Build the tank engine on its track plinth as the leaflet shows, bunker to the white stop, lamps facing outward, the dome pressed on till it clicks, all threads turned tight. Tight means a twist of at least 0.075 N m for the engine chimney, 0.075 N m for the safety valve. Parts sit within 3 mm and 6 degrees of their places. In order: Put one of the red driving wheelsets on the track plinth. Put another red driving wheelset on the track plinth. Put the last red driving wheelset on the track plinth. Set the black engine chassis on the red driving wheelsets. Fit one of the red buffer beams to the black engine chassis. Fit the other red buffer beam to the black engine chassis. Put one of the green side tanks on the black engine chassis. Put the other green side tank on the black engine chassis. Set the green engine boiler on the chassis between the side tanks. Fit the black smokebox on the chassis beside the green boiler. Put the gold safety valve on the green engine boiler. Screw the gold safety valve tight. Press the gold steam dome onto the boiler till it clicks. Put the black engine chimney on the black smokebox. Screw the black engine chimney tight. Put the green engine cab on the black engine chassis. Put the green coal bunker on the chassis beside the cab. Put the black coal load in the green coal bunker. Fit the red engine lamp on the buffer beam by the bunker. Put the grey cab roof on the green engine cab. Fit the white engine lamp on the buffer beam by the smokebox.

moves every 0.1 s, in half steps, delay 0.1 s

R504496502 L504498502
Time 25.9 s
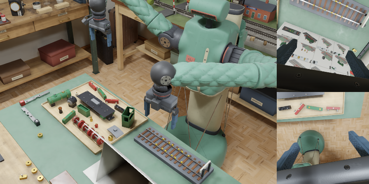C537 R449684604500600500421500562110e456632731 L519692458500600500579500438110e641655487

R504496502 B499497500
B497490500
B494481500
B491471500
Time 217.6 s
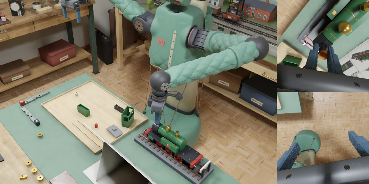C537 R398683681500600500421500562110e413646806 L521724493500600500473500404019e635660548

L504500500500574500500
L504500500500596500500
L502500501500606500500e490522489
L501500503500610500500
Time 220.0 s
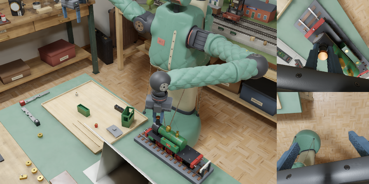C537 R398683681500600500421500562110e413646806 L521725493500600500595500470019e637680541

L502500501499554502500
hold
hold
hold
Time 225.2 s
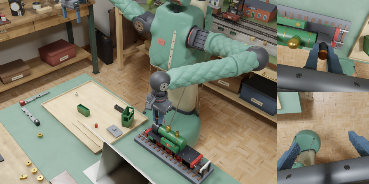C537 R398683681500600500421500562110e413646806 L521725493500600500439500579019e637671544

L502498501500610500500e488516492
L502498501500608500500
L502498501500610500500
L502498501499608502500e490516493
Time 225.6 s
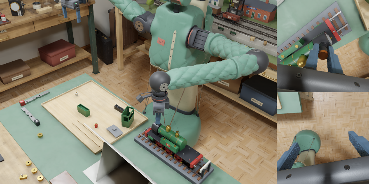C537 R398683681500600500421500562110e413646806 L520725493500600500517500599019e637674543

L502498501499608502500
L502498501500610500500
L502498501500608500500e487510494
L502498501500610500500
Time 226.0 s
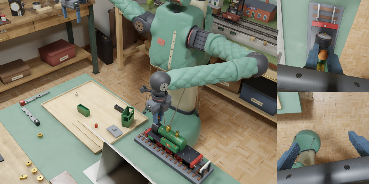C537 R398683681500600500421500562110e413646806 L520725493500600500583500555019e637678542

L503498503500610500500
L501498503500610500500e490518493
L502498501500604500500
L502498501500592500500e489512495
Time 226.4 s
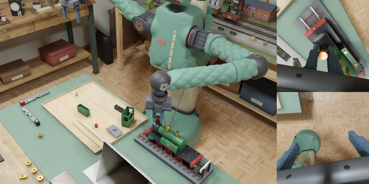C537 R398683681500600500421500562110e413646806 L520725493500600500597500476019e637680541

L502498501500566500500
L502498501500532500500
hold
hold
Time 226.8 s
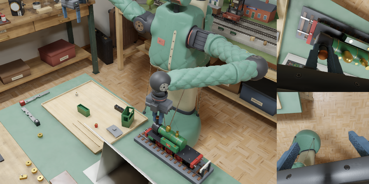C537 R398683681500600500421500562110e413646806 L520725493500600500580500441019e637682541

L502498501500500500511
hold
hold
hold
L503498503500494500500
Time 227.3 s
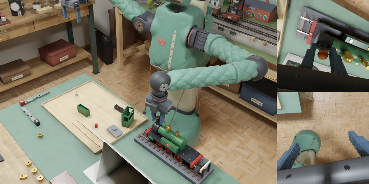C537 R398683681500600500421500562110e413646806 L520725493500600500580500440030e637682541

L503498503500464500500
L502498501500432500500e491494500
L502496501500408500500
L502496501500396500500e487488500
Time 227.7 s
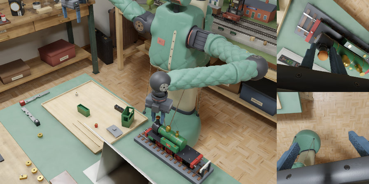C537 R398683681500600500421500562110e413646806 L521725493500600500593500464030e637681541

L502496501500390500500
L502496501500390500500
L502498501500392500500e487492499
L502498501500390500500
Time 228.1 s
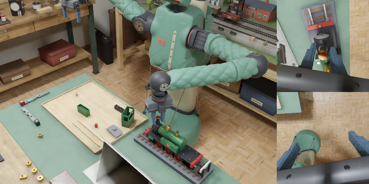C537 R398683681500600500421500562110e413646806 L520725493500600501591500541030e637679542

L502496501500390500500e488486501
L502498501500390500500
L502496501498390499500
L504498502498392499500e488488501
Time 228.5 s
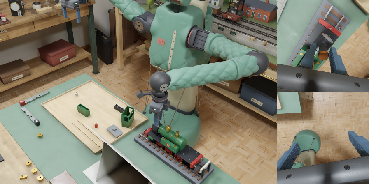C537 R398683681500600500421500562110e413646806 L520725493500600501531499595030e637676543

L504498502500392500500
L502496501500392500500e486486502
L502498501500392500500
L501496503500392500500e486484502
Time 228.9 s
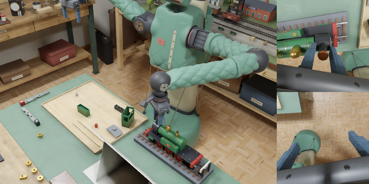C537 R398683681500600500421500562110e413646806 L521725493500600500452500588030e637673544

L501498503500392500500
L502496501500390500500
L502496501500392500500e486486502
L502496501500390500500
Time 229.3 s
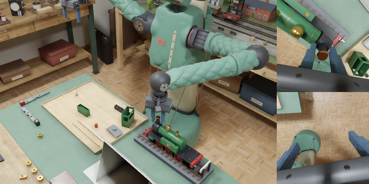C537 R398683681500600500421500562110e413646806 L520725493500600501403500525030e636669545

L502498501500390500500
L504498502500392500500e483480503
L504496502500392500500
L502494501500394500500
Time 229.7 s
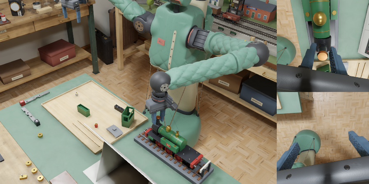C537 R398683681500600500421500562110e413646806 L520725493500600500416500445030e636665546

L502496501500400500500
L502496501500414500470e479480503
L502496501500450500500
L502496501500484500500
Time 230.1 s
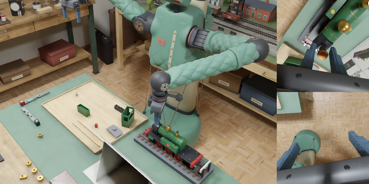C537 R398683681500600500421500562110e413646806 L520725493500600500475500403030e635660548

hold
hold
hold
L504498502500506500500
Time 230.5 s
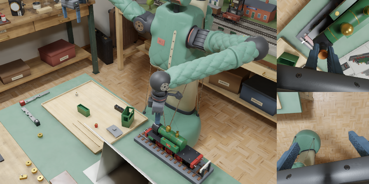C537 R398683681500600500421500562110e413646806 L520725493500600500482500402019e635660548

L504498502500536500500
L502498501500570500500
L502498501500592500500
L502498501500604500500
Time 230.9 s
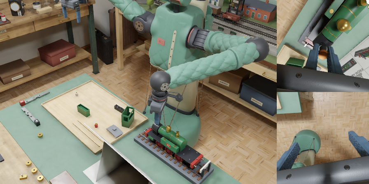C537 R398683681500600500421500562110e413646806 L520725493500600500457500410019e635662547

L502498501500608500500e489518491
L502498501500610500500
L502498501499610502500
L502498501499608502500
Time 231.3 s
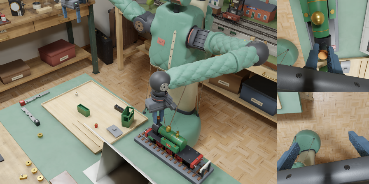C537 R398683681500600500421500562110e413646806 L520725493500600500405501469019e636666546

L502498501499608502500e491518491
L502498501500608500500
L501498503500610500500
L501498503499608502500e491518491
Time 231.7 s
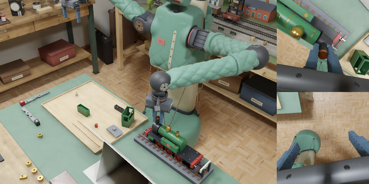C537 R398683681500600500421500562110e413646806 L521725493500600500412500548019e636670544

L502498501499608502500
L503498499500608500500
L502498501500612500500e488518492
L502500501500610500500
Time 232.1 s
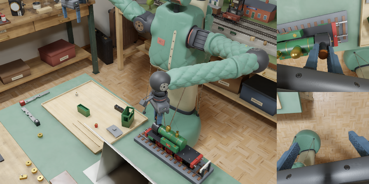C537 R398683681500600500421500562110e413646806 L520725493500600500475500597019e637674543

L502498501499608502500e490514493
L502498501500610500500
L502500501500608500500
L502500501500608500500e489512495
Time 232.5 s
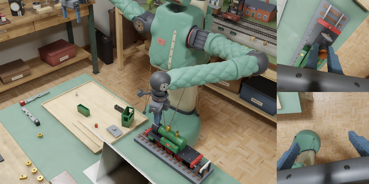C537 R398683681500600500421500562110e413646806 L520725493500600500555500584019e637676542

L502498501502608501500
L502498501500610500500
L504500502500608500500e490516493
L504500502500608500500
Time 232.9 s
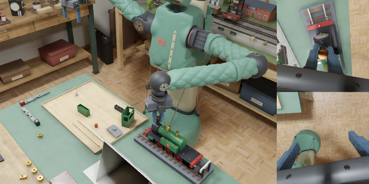C537 R398683681500600500421500562110e413646806 L520725493500600500598500518019e637679542

L502500501500600500500
L501500503500586500500e485506495
L501500503500552500500
hold
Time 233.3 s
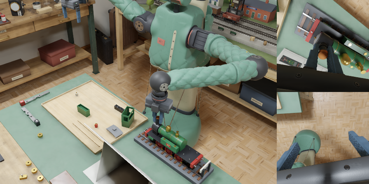C537 R398683681500600500421500562110e413646806 L520725493500600500585500447019e637681541

hold
hold
L502498501502500501511
hold
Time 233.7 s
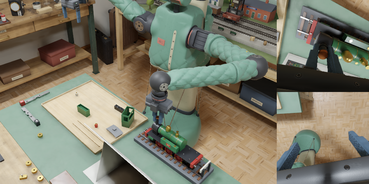C537 R398683681500600500421500562110e413646806 L520725493500600500580500440019e637681541

hold
hold
hold
hold
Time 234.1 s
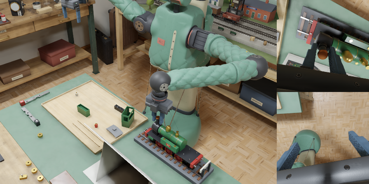C537 R398683681500600500421500562110e413646806 L520725493500600500580500440030e637681541

L504498502500480500500
L504498502500446500500
L502498501500418500500
L502496501500400500500e487492499
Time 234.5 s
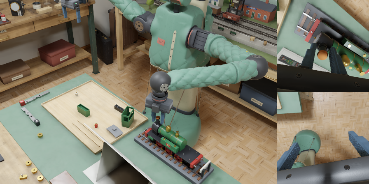C537 R398683681500600500421500562110e413646806 L521725493500600500590500456030e637681541

L501496503500394500500
L501496503500390500500e487488500
L502498501500392500500
L502496501500390500500
